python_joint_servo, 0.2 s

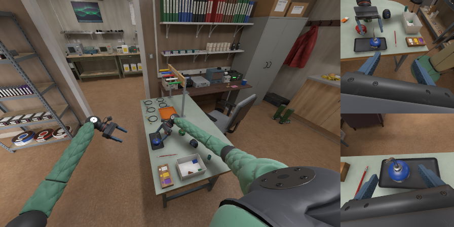R joints 30 35 -31 78 -90 80 -81, 808 -264 84, -4 75 -67, 100 6 0, 100. L joints 42 20 -38 81 94 -96 -77, 789 13 238, -40 -72 -57, -87 49 0, 80. Torso joints 884. Camera 144 -41 857, 72 -35 -60, -44 -90 0
right.servo_j([0.517, 0.613, -0.544, 1.354, -1.564, 1.394, -1.411])
right.gripper.move(0.100)
left.servo_j([0.726, 0.348, -0.660, 1.413, 1.645, -1.671, -1.343])
left.gripper.move(0.080)
torso.move(0.884)

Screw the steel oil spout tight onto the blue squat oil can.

right.servo_j([0.532, 0.653, -0.524, 1.398, -1.534, 1.431, -1.376])
